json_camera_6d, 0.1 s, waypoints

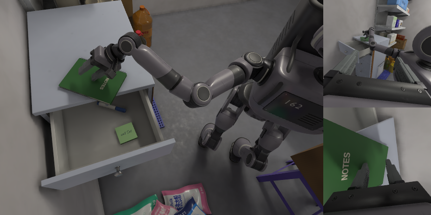R -270 -125 679, -81 38 45, -56 -28 -78, 44. L 566 122 424, -83 -50 26, 56 -67 48, 94. Camera 767, 9 -47 -88
{"right": {"position": [-0.270, -0.125, 0.679], "rotation": [0.167, 0.882, -0.441, -0.559, -0.284, -0.779], "gripper": 0.044}, "left": {"position": [0.566, 0.122, 0.424], "rotation": [0.067, -0.545, -0.836, 0.560, -0.673, 0.484], "gripper": 0.094}}

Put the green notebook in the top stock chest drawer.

{"right": {"position": [-0.300, -0.067, 0.654], "rotation": [0.163, 0.881, -0.445, -0.566, -0.285, -0.773], "gripper": 0.045}, "left": {"position": [0.564, 0.123, 0.424], "rotation": [0.065, -0.545, -0.836, 0.560, -0.673, 0.482], "gripper": 0.094}}
